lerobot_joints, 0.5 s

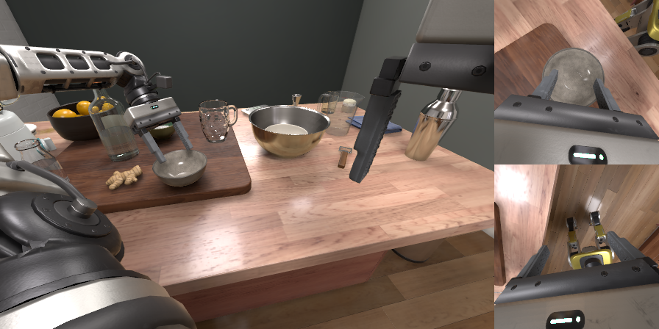R joints 131 10 -82 96 -48 98 -88, 278 29 261, 0 0 -100, 0 -100 0, 110. L joints 34 114 -45 89 -35 90 -103, 285 481 116, 7 -58 -81, -99 -12 0, 68. Torso joints 377. Camera 104 62 359, 60 58 -56, 70 -72 0
{"right_j1.pos": 130.7, "right_j2.pos": 10.0, "right_j3.pos": -82.5, "right_j4.pos": 96.2, "right_j5.pos": -48.1, "right_j6.pos": 98.1, "right_j7.pos": -87.9, "right_grip.pos": 100, "left_j1.pos": 34.2, "left_j2.pos": 113.6, "left_j3.pos": -44.8, "left_j4.pos": 89.5, "left_j5.pos": -35.2, "left_j6.pos": 89.6, "left_j7.pos": -102.9, "left_grip.pos": 61, "t1.pos": 376.8}

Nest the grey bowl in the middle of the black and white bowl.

{"right_j1.pos": 130.6, "right_j2.pos": 10.0, "right_j3.pos": -82.5, "right_j4.pos": 96.2, "right_j5.pos": -48.1, "right_j6.pos": 98.1, "right_j7.pos": -87.9, "right_grip.pos": 100, "left_j1.pos": 34.2, "left_j2.pos": 112.3, "left_j3.pos": -48.6, "left_j4.pos": 91.8, "left_j5.pos": -35.9, "left_j6.pos": 85.1, "left_j7.pos": -103.9, "left_grip.pos": 88, "t1.pos": 376.9}
